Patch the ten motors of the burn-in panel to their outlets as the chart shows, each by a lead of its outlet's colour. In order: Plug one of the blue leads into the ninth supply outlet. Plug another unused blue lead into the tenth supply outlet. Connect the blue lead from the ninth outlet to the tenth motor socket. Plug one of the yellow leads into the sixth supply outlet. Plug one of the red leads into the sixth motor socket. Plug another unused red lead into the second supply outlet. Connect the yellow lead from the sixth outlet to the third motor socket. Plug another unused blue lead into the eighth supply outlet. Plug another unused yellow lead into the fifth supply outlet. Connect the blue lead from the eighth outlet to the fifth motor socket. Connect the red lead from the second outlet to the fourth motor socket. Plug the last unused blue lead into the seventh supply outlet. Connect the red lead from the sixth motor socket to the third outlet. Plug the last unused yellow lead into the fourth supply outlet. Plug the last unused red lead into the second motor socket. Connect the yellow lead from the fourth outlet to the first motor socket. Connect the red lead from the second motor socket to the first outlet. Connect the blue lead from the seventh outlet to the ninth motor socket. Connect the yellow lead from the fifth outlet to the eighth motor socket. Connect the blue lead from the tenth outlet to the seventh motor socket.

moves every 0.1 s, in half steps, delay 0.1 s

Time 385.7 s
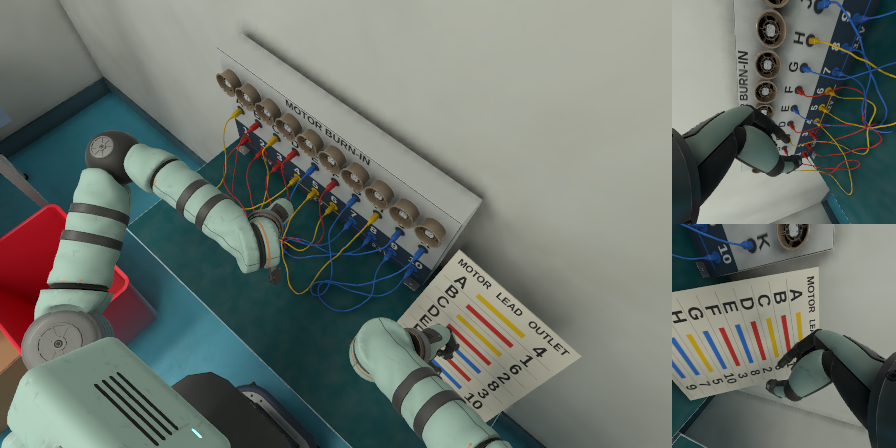C562 R550693285542582461569500573012t513522604i513557605m506536562e545619227 L469693356457582538435501424012t513478604i513443605m505464562e409650360

L499498498
hold
hold
L499496498
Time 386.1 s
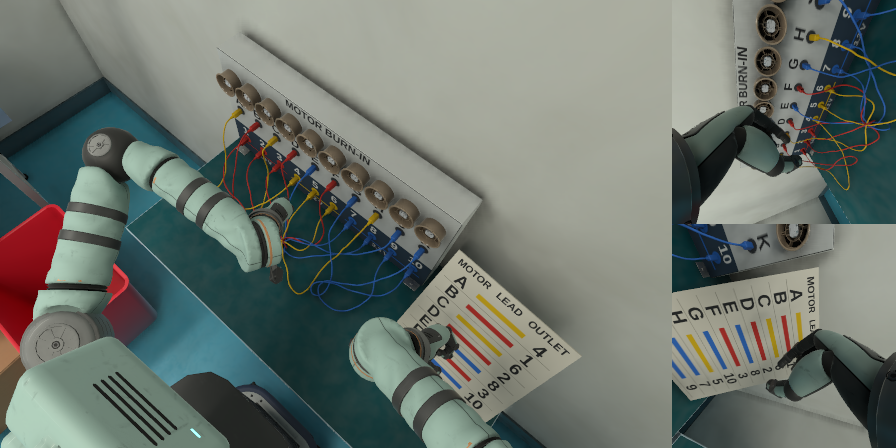C562 R550693285542582461569500573012t513522604i513557605m506536562e545619227 L469693356456582537436500423012t513478604i513443605m505464562e409649359

hold
hold
hold
hold
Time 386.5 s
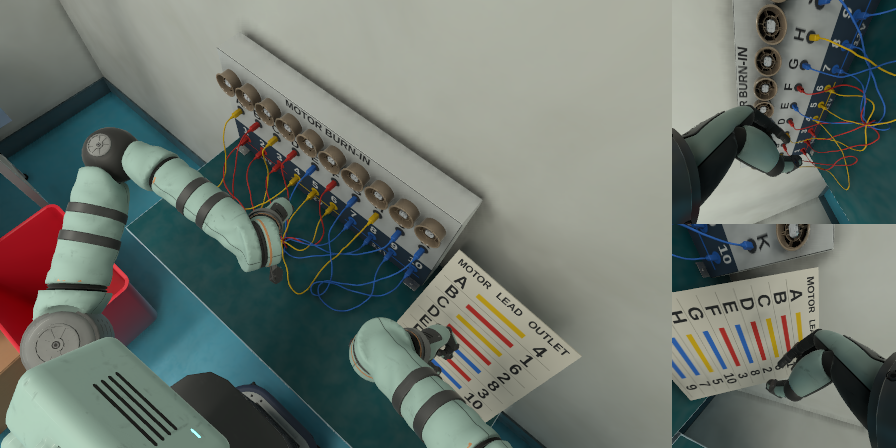C562 R550693285542582461568500573012t513522604i513557605m506536562e545619227 L469693356456582537436500423012t513478604i513443605m505464562e409649359

done
